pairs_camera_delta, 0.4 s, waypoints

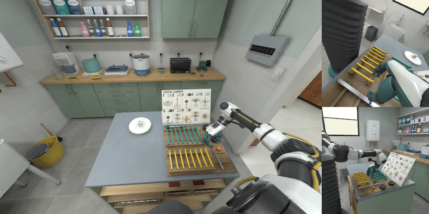R 321 226 667, 6 92 38, -99 12 -12, 48, tips 15 15 124, 24 77 126, 6 79 125, -10 40 66, -21 39 59. Base. Camera 692, 0 -80 -60

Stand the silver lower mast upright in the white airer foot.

position x=+35 y=+39 z=-5 rotation rx=-8.6 ry=+5.1 rz=+3.7 grip=-17 thumb thumb_x=+0 thumb_y=+9 thumb_z=+0 index index_x=+0 index_y=-8 index_z=+0 middle middle_x=+0 middle_y=-11 middle_z=+0 ring ring_x=+0 ring_y=+0 ring_z=+0 little little_x=+0 little_y=+0 little_z=+0 | base forward=+0 left=+0 turn_left=+0.0
